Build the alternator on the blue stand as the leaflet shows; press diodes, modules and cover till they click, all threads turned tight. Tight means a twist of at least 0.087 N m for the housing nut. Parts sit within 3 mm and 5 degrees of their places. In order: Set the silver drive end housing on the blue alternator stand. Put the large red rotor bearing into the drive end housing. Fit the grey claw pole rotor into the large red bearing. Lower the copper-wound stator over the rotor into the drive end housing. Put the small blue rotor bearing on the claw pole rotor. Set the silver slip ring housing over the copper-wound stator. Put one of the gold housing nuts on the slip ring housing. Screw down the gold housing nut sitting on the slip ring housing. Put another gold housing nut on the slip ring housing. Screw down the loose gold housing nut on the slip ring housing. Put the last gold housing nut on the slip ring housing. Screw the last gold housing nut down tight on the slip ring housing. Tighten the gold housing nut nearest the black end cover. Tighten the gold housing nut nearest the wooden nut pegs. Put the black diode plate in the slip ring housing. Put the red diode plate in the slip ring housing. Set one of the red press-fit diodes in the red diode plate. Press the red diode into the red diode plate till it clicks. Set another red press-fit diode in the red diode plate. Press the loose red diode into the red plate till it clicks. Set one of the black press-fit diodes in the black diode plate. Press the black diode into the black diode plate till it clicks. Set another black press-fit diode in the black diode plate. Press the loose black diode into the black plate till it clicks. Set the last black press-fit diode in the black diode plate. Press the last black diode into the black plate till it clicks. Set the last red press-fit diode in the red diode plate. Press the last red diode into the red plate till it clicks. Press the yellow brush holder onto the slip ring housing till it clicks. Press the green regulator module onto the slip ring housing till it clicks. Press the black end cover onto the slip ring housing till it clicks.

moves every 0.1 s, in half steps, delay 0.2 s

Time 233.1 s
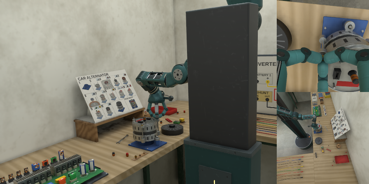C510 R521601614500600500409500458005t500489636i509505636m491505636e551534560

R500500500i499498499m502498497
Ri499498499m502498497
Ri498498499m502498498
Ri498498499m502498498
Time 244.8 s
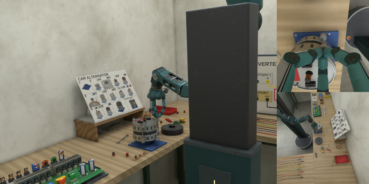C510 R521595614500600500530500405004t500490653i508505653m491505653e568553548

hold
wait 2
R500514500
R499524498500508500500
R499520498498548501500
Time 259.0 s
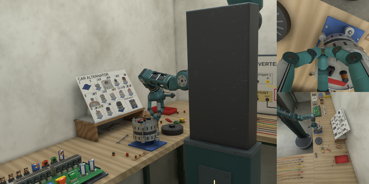C510 R521597614499600500427499432006t500488653i511506653m492505652e556542555

R503492497502386499500i497498498
R506498498502384499500t500499500i499500500m501500499
R502502501502392499500t500499501i501500501
R501502504502432499500
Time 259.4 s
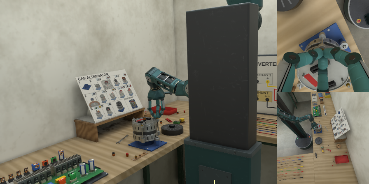C510 R521596614500600499500499400003t500491652i508504652m490506654e565552549

hold
R500500500500496500500
hold
R501500498
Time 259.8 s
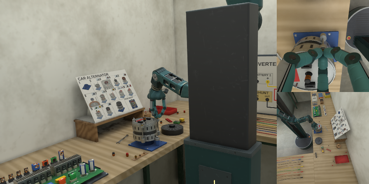C510 R521596614500600500530500405004t500490653i509505653m491505653e568554548

R501502498
R502512499
R500522500498508501500
R500518500498548501500
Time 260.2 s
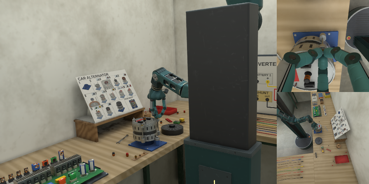C510 R522597614500600500530500405004t500490653i509505653m491505653e569554548

R501516498498592499500
R500516500498614499500
R500514500499618498500t500502499i499499499
R500512500499618496500
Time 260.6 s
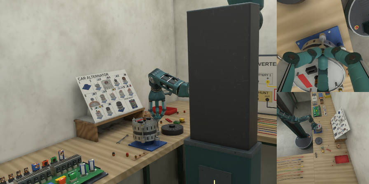C510 R521598614498600499475499403005t500488654i510506653m492504651e563550550

R502506499499602496500t500503498
R502496501499522498500m497501502
R502488499499436498500t500504498i497498498m498501502
R501488498500394500500
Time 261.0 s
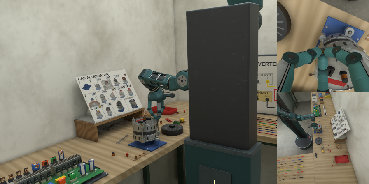C510 R521597614499600500426499432006t500489653i510506653m492505652e556542555

R503492497500384500500
R504498499502384499500t500499500i500500501m501500499
R502504501502392501500t500499501
R501514504501432502500
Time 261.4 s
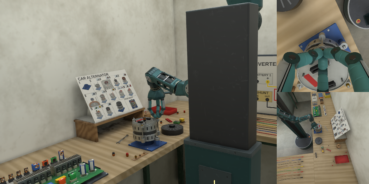C510 R522596614500600499500499400003t500491652i508505652m490506653e565552549

R501520502500482500500
R499518498499544498500
R501516498498592499500
R499514498498614499500m500500501
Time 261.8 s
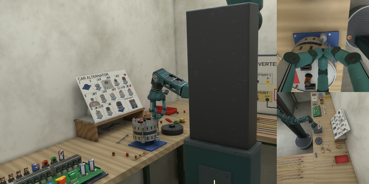C510 R522598614499600500517500401005t500490653i509505653m491505652e567553548

R500512500499620498500i499499499
R500510500499620498500
R502506499499604496500i498499498m498501503
R502496499499524496500t500503498i497498498
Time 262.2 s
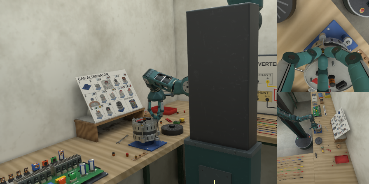C510 R521598614498600500437498422005t500488654i511506654m493504651e558544554

R502488499499436498500t500504498m498501503
R501488498502394499500i497498498m498501502
R504492499502384499500i498499499m499501500
R506498498502384499500t500499500i500500501m500500498
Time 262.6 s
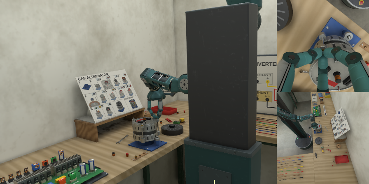C510 R521596614499600499458499409003t500491652i508505652m491505654e560547552

R504504501502392499500t500499501
R501514502502432499500m501500499
R501522502500484500500
R499518498498544501500
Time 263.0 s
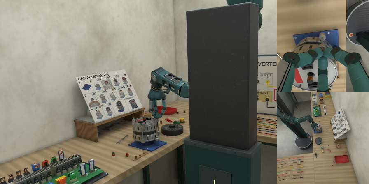C510 R522597614500600500529500404004t500490653i508505653m491505652e568554548

R501514498498592499500
R499514498499614498500m500500501
R500514500499620498500t500502499i499499499
R500512500499620498500
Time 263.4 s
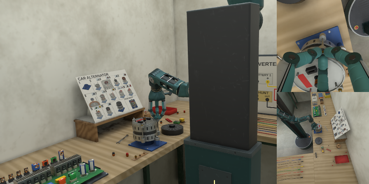C510 R521598614499600500476499403005t500488653i510506653m492504651e563550550

R502506499499604496500t500503498m498501502
R502496499499524496500i497498498m497502503
R502488499499436498500
R501488498499394498500t500503498i496498498
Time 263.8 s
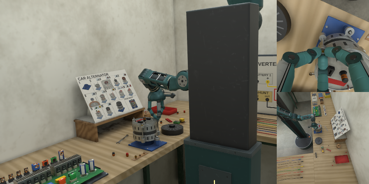C510 R521597614499600500426499432006t500489653i511506653m492505652e556542556

R505492496502384499500t500502499
R504498499502384499500t500500501i500500501m500500499
R502502501502392499500t500499501
R501502504502432499500m501500499
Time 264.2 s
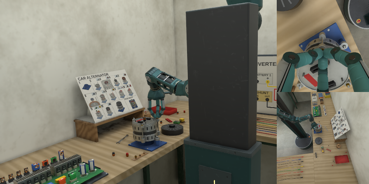C510 R521596614500600499500499400003t500491652i508505652m491505654e565552549

R501500502501476502500
R500500500
R501500498500500500500
R501500498
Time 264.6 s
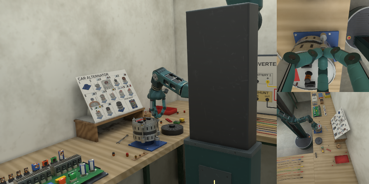C510 R521596614499600500530500405004t500490652i508505653m491505653e569554548

R502502499
R500512500
R500522500500508500500
R499518498498548499500
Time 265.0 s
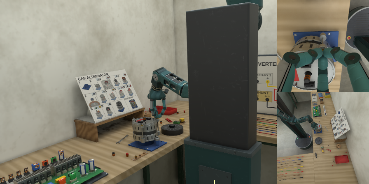C510 R522597614499600500530500405003t500490652i508505653m491505653e569554548

R501514498498592499500
R500514500498614499500i499500499
R500514500499618498500
R500512500499618498500
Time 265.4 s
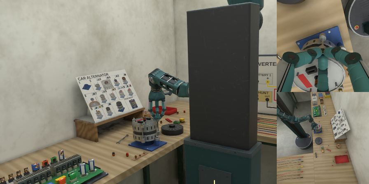C510 R521598614498600500475499403005t500489653i510506653m492504651e563550550

R502506499499602496500i498499498m498501502
R502496499499522496500t500503499i497498498
R502488499499436498500m498501502
R502488499500392500500t500503499m498501502
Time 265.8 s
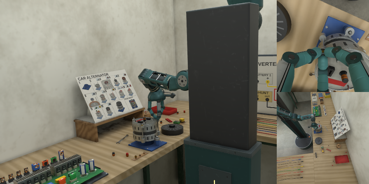C510 R521597614499600500426499432005t500489653i510506652m492505652e555541555

R503492497500384500500i499499500m499500500
R504498499502384499500t500499500i500500501m501500499
R502502501502392501500t500499500i501500501
R501512502501432502500
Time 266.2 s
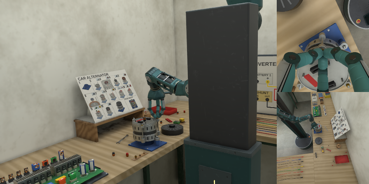C510 R522596614500600499500499400003t500491652i508505652m491505653e565552549

R501522502500484500500
R500520500499544498500
R501514498499592498500
R500514500498614499500
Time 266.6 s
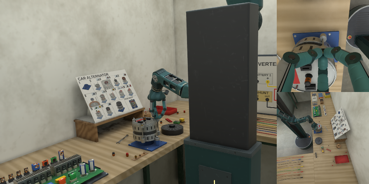C510 R522598614499600500516500401004t500489652i509505653m492505652e567553548

R500514500498618499500m499501502
R500510500499620498500t500502500
R502506499499604496500i498499499
R502496499499522496500t500503499m497502503
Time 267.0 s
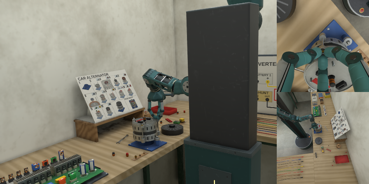C510 R521598614498600500437498422005t500488653i510506653m493504651e557544554

R502488499499436498500i497498499
R501488498502394499500t500503499m498501502
R504492499502384499500m499501500
R506498498502384499500t500499500i501500500m500500499
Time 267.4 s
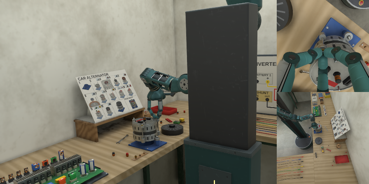C510 R521596614499600499458499409003t500491652i508505652m491505654e560547552

R504504501502392499500t500499500
R501514502502434499500m501500499
R501520502500484500500
R499518498498544501500
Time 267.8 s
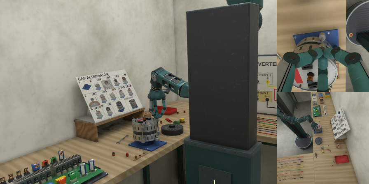C510 R522597614500600500528500404004t500490652i509505652m491505653e568554548

R501514498498592501500
R500514500499614498500
R500512500499620496500
R500510500499620498500i499499500m498501502
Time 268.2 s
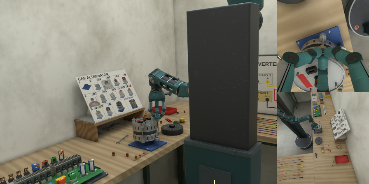C510 R521598614499600500476499403005t500489653i510506653m493504651e563550550

R502506499499604498500i498499500
R502496499499522496500t500503499m497502503
R502488499499436498500i497498499
R502488499500394500500
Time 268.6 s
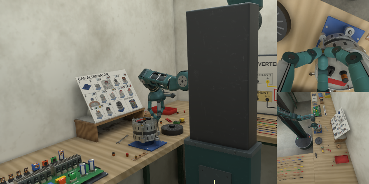C510 R521597614499600500427499432005t500489653i510506653m492505652e556542556

R504492499502384499500
R504498499502384499500t500499500i500500499m501500499
R502502499502392499500i501500500
R501502502502432499500
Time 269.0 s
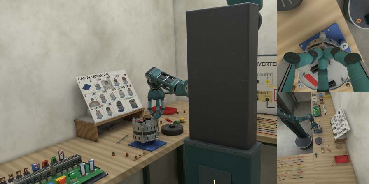C510 R521596614499600499500499400003t500491652i508505652m490506653e565552549

hold
R500500500500496500500
hold
hold
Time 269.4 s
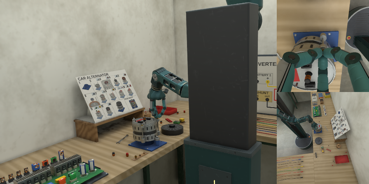C510 R521596614500600500531500405004t500490652i509505652m491505653e568554548

R502512499
R502522499500508500500
R501518498498548501500
R501514498498592501500
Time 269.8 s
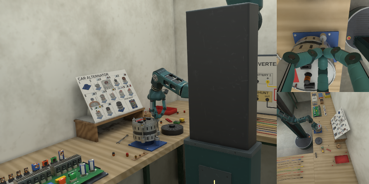C510 R522597614500600500529500404004t500490652i509505652m492505652e569554548

R500514500498614499500t500501500
R498512501499618496500
R500510500499618496500t500502500m498501502
R502506499499604498500
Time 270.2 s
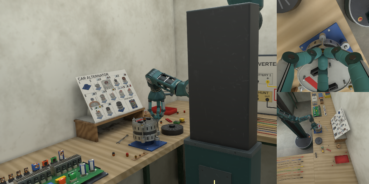C510 R521598614499600500455499411005t500488653i510506653m493504651e560547552

R502496501499522498500t500503499i498499499m497502503
R502488499499434498500t500503499
R501488498500392500500t500503499
R503492497500384500500t500501499
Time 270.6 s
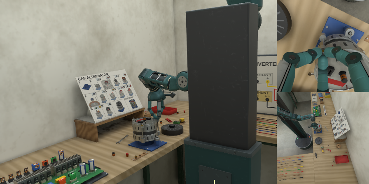C510 R521597614499600499440499420005t500490653i509505653m491505653e558545553

R502498499502384499500t500499500m501500499
R501502502502392499500
R501514504502432501500
R501522502501484502500
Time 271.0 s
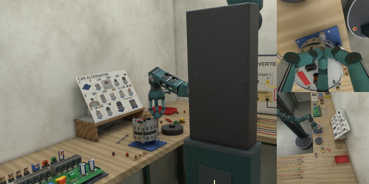C510 R521596614500600500520500402004t500490652i508505652m491505653e567553548

R501518498498544501500
R501514498498592499500
R500514500498614499500
R500514500499620496500
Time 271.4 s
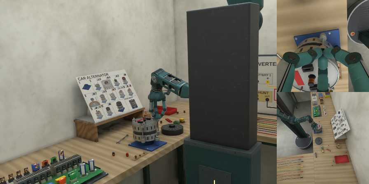C510 R522598614499600500497500400004t500489653i509505652m492505652e565552549

R500510500499620496500i500500501
R502506499499604496500m498501502
R502496499499522498500t500502499i499499500m497502502
R502488499499436498500m497502502
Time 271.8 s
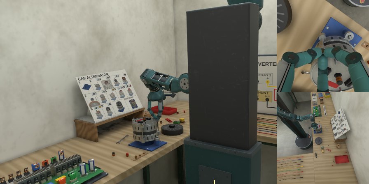C510 R521598614499600500424499434005t500489653i510506653m492504651e555541556

R501488498501394498500t500502499
R504492499502386499500t500501500m499500501
R504498499500384500500m501499500
R502502501502392499500t500499500
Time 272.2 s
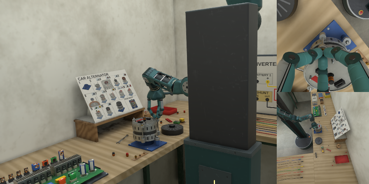C510 R521596614500600499479499402005t500491652i509505653m490506653e563550550

R502514501502432501500m501499499
R502522501501484502500
R500518500500544500500
R499514498498592499500
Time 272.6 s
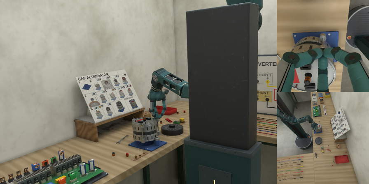C510 R522598614499600500529500404004t500490652i509505653m492505652e569554548

R500514500498614499500
R501512502497620497500t500502500
R501510502499620496500m498501502
R502506499501604496500
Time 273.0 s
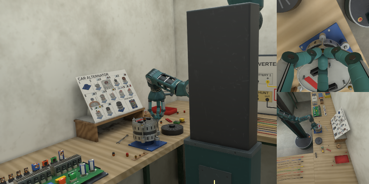C510 R521598614498600499455499410004t500489652i510506653m493504651e560547552

R502496499501524498500t500502500i498499499m497502503
R502488499499436498500
R502488499499394498500t500502500
R504492499502386499500
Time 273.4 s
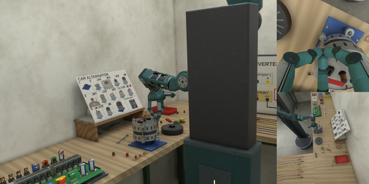C510 R521597614499600499440499420004t500490653i509505653m491505653e558545553

R503498497502384499500t500500499m500500499
R502500499502392499500t500499500m501499499
R501502504502432499500
R501502502500476500500t500499500
